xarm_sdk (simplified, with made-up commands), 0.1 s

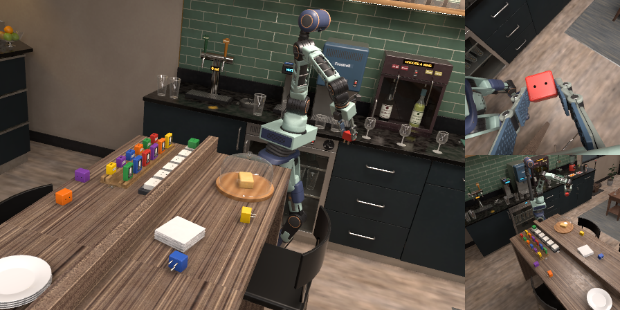R 415 -201 224, 12 54 -83, 97 -23 0, 47. Base. Camera 1085 -2070 842, -53 76 -39, 78 61 12
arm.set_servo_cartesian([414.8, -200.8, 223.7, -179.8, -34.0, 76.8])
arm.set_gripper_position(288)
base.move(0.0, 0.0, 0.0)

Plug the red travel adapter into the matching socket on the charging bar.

arm.set_servo_cartesian([414.2, -201.2, 223.9, -179.9, -34.0, 76.8])
arm.set_gripper_position(232)
base.move(-26.1, -15.7, -6.1)
